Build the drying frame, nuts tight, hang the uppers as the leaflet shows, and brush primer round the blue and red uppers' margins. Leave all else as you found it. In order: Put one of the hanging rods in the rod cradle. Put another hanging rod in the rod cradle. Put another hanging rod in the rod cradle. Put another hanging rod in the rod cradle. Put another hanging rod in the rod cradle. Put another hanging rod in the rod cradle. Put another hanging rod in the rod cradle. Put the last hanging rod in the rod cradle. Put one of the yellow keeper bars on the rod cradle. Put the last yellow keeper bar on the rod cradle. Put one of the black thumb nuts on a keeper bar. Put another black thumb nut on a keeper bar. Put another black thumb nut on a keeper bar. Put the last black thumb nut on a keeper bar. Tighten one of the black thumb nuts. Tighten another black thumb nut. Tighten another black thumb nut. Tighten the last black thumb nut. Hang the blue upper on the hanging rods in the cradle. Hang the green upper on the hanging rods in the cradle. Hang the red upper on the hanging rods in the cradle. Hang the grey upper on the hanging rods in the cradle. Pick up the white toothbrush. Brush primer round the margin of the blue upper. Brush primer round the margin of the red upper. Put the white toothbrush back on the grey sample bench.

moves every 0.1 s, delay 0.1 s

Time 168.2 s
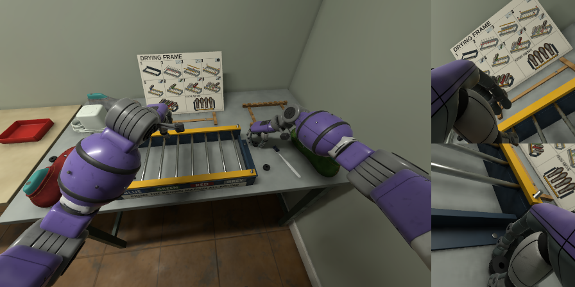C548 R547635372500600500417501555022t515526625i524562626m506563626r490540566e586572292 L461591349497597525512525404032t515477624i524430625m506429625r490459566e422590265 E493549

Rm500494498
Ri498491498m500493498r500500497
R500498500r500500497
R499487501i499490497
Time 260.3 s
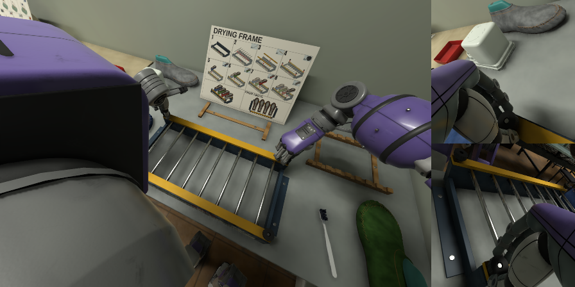C557 R559615311500600500406500465022t515525624i524562626m506562625r490540566e589551254 L452615362500600500545500410021t515474625i524437626m506438625r490460566e408580289 E540557

R501500500t501509499i499497499m500498499r500500498 L500500500t501489497i499506498m500503498
Rt501510498i499495499m500497498r500500497 Lt500491498i499507498r500500497
Lm500502499r500500497
Rt501509498i499494498m500494498r500500497
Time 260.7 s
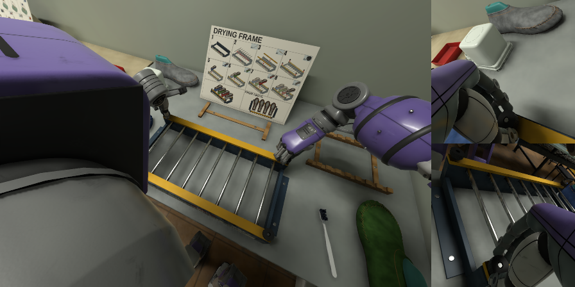C557 R559615311500600500406500467020t515527624i524562626m506562625r490541564e590551253 L452615362500600500543500410020t516472624i524436626m506438624r490460562e407580289 E540557

Rt501509498r500500497 Lr500500497
Rt501510498
Rr500500497
L500499500500501500500r500499498
Rr500501497
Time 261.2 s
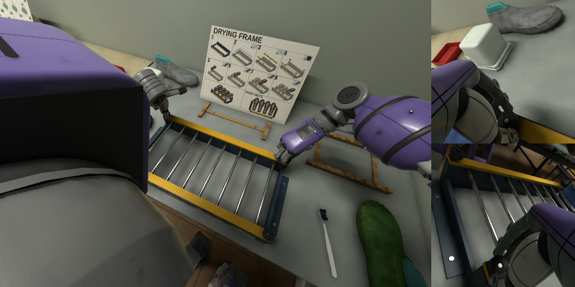C557 R559615311500600500406500467020t514527624i524562625m507561625r490541560e590551253 L452615362500600500543500410020t515472625i524437626m506438624r490460558e407580289 E540557

Rm499494498
Rt502511498r500501498 Lt501490497r500499499
Rt502512497i499494498r500501499 Lt501489497i499507498
R500500500500509500500t503518495i499491497m500491496r500501499 L500499500500509500500t502484495i499510497m500505498r500498499
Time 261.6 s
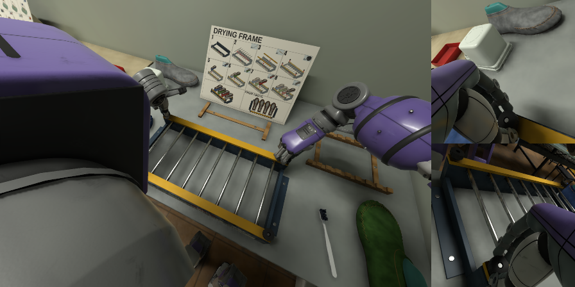C557 R559615311500600500406500467020t515527624i524562625m506561625r490542557e590551253 L452615362500600500542500409020t516472624i524436626m506438624r490459557e407580289 E540557

R500500500500521500500t503520494i498489497m500490496r500501499 L500499500500521500500t502481495i498511497m500506498
R500500500500527500500t502521494m500489496e519500477 L500499500500527500500
R500500499500528500500t503523492i498488496m499488495 L500499500500528500500t500481494i498512496
R500500499500529500500t503526491i498487495m499487494 L500499500500529500500t498480494i498514496m500506498
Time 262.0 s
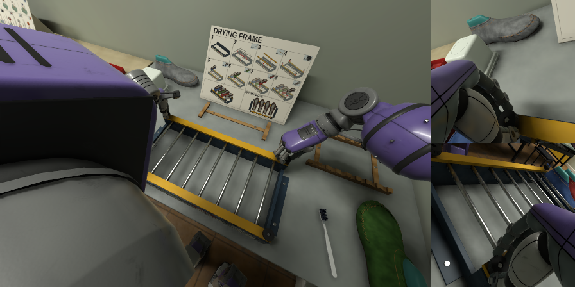C557 R559615312500600500400500491019t515527624i524561625m506561625r490543556e594551248 L452615362500600500519500402018t519471624i524436626m506439624r490457556e402576285 E540557

R500500499500529500500 L501500500500529500500t496478492i498515495m500506497
R500500499500528501500 L501500500500528500500t494476491i498516494m500507497e485477498
R500500499500528501500e513494480 L501500499500529499500t492476491i498517494
R500500499500528500500 L501499499500529499500
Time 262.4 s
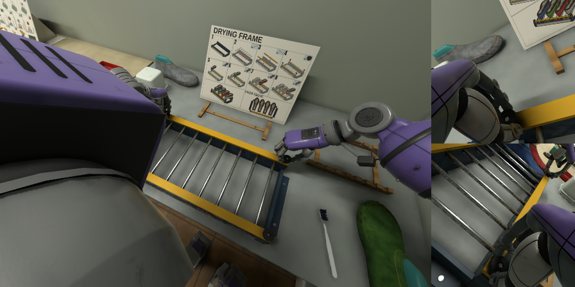C557 R559615311500600500405500532018t514528624i524561625m506560625r490543556e601551238 L452615362499600500478500403016t524470624i523436626m506441624r490457556e396567282 E540557

R500500499500528500500 L501499499500528500500t488477492i498518494
R500500499500519500500 L502499499500520500500
R500500499500508500500
Lt491477491m501504498
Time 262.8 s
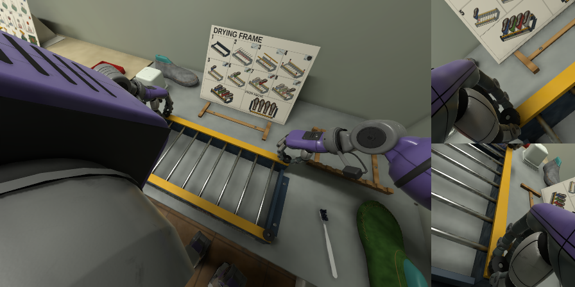C557 R559615311500600500423500564018t514528624i524561625m506561625r490543556e605548231 L452615362500600500444500417016t521470624i525435626m505442624r490457556e392558284 E540557

hold
Rt505522493i498490497m500489495 Lt496480493i497516495m500502499
Rt502510498i499496499m500495498 Lt503493498i499507498m500501499
R500500499500498500500t500499500i500501500m500501500 L503499496499499500500t509505502i500499500m499499500
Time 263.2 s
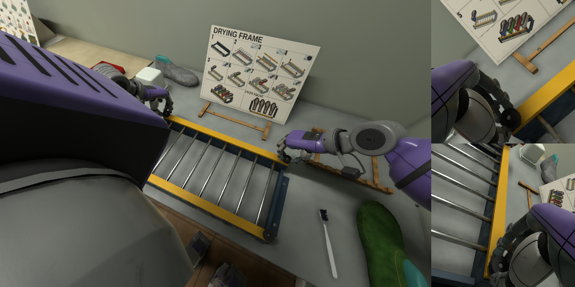C557 R559615311500600500424501565018t514527624i524560625m506561625r490543556e605548231 L451615362500600500443500418010t507464622i525436626m506443623r490457556e392558284 E540557

R500500499500483500500 L503499496499484500500t509506502i500498500m500498500
R500500499500465500500t500499500i500502500m500502500 L503500496499466500500t509506501i500498500m500497500
R500500499500455500500t500498500i500502500m500502500 L503500498500455500500t507504501i500498500m500497500
R500500500500452500500t500497500i500503500m500503500e477503536 L502500499500451500500t504504500i500497500m500497500
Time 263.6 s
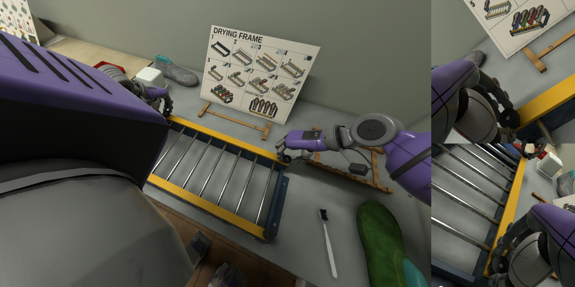C557 R559615311501600500410501544022t514526624i524563625m505563626r490543556e603550235 L452615362500600500464500407020t515472624i525433626m505440624r490457556e394563283 E540557

R500500501500450500500 L501500500500448500500
R500500501500452500500t500499500i500502500m500503500r500499502 L500500500500450500500t501501500
R500500500500466500500t501502500i500502500r500499505 L500499500501464501500
R501499500500484499500t501503500r500497506 L500499500501483501500t500499500
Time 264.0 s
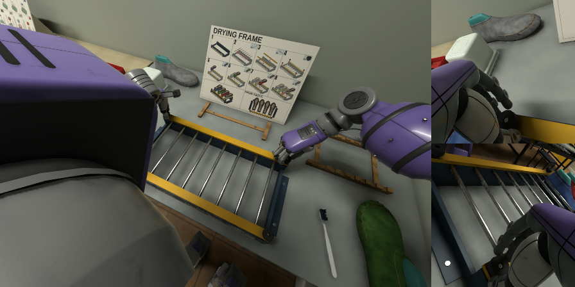C557 R559615311499600500403499475028t514523624i524566625m506566626r490543556e591551251 L452615362501600499534499406027t519475624i525430626m505437624r490457556e404576288 E540557

Rm501501500r500498506 Lm500499500r500501501
Rr500499505
Rt501502500i500499500m501498500r500500504 L500500500t496499500i499505499m501498501r500502507
Rt501506500i500495500m500494500 Lt496495500i499509499m501502501r500502510
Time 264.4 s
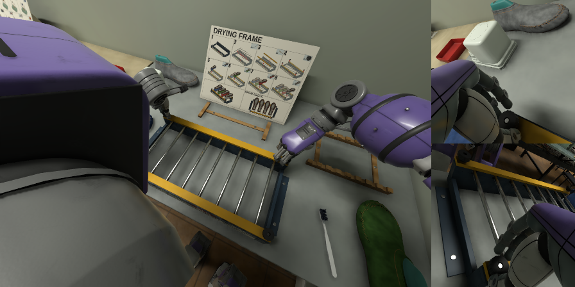C557 R559615311500600500408500461027t514525625i524567625m506568626r490540563e589551255 L452615362500600500547500412026t519474624i525430626m505436624r490458556e407578291 E540557

R500501500500501500500t501501500 L500500500500501500500
R500500500500502500500i500495500m500494500e501497500 Lt498500500i499506500m500504501
R499500500500502500500t500503499i499499500m500498499e502497499 L499500500500502500500t499498500i499502500m501500500r500500501
R500500500500503500500t501510498i499498499m500497498r500500499 L500501500500503500500t499492498i499504499m500502499r500500499
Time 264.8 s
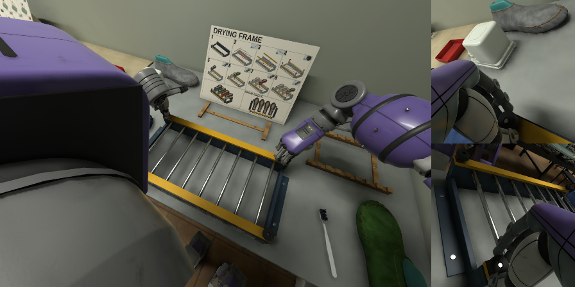C557 R559615311500600500407500463022t515526625i524563626m506563626r490540566e589551254 L452615362500600500547500412022t516473625i524436626m506437626r490460566e407578291 E540557

R500500500500504500500t501515496i499496498m500495497r500500497 L500500500500504500500t500486497i499505498m500503498r500500497
R500500500500503500500t502516496i499494498m499494497 L500500500t501484496i499507498m499505498
Rr500500497 L500500500t501486496r500500497
Rr500500497 Lt501488497r500500497
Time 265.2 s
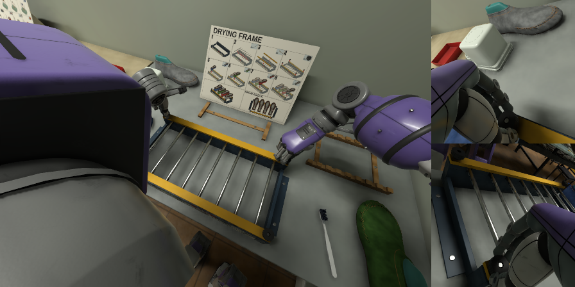C557 R559615311500600500406500467020t514528624i524563625m507562625r490540563e590550253 L452615362500600500543500410020t515472625i524437626m506438625r490460564e406578290 E540557

Rm500494498 Lt501490498m500503499
Rt503515496r500500497 L500500500500501500500t501489498r500500497
R499500500500508500500t504523493i498491497m500490496r500501497 L500500500500509500500t502483495i499510497m500506498r500500497
R499500500500520500500t504527491i498489496m500488495 L500500500500520500500t502480494i498511496m500507497
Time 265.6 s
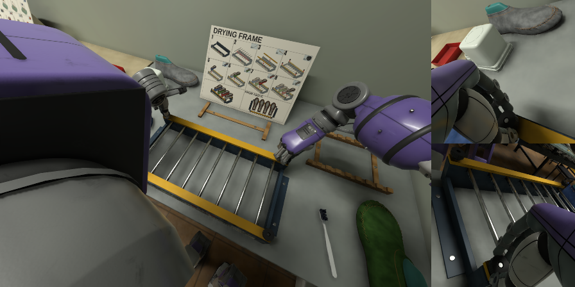C557 R559615311500600500406500467019t514528624i524562625m506562625r490540560e590550253 L452615362500600500542500409020t515472625i524437626m506438625r490460561e406578290 E540557

R499500500500527500500i498488496r500501498 L500500500500526500500t502479493i498512496m500508497r500499497
R500500500500528501500r500501498e518499477 L500500500500527500500t500480494
R500499500500528501500m499488495 L500500500500528500500t498479493i498513496m500508497
R500499500500528500500t507527491i498490497r500501499 L500500500500529500500t497477493i498515496m500508497r500499499
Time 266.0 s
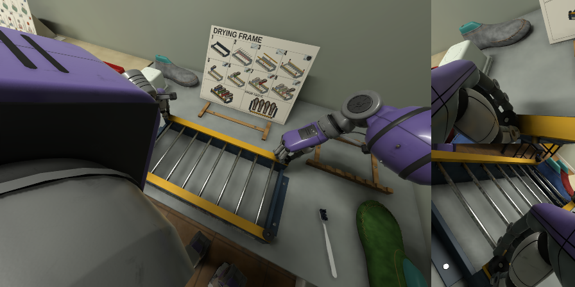C557 R559615311500600500400500501018t512528624i524561625m507562625r490541557e596551245 L452615362500600500510500400018t519471624i524436626m506440625r490459557e399572285 E540557

R500500500501529500500 L500500500500529500500t495475491i498516494m500508496
R500500500501529500500t510528490r500501499 L501500499500529499500t494474491i498518494r500499499
R500500500500528500500 L501500499500529499500t491475491
R500500500500527500500e510490486 L501500499500528500500t489476491m501507497
